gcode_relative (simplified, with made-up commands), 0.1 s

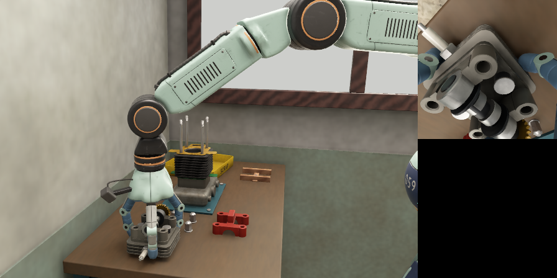R 651 93 26, -1 -1 -100, 17 -99 1, 86, tips 0 -57 147, 39 23 146, -45 26 147. Base. Camera 520 792 411, 2 -97 -25, -100 -3 1

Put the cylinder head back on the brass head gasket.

G91 G1 X-0.4 Y0.3 Z7.6 A0.0 B0.0 C0.0 S71.1
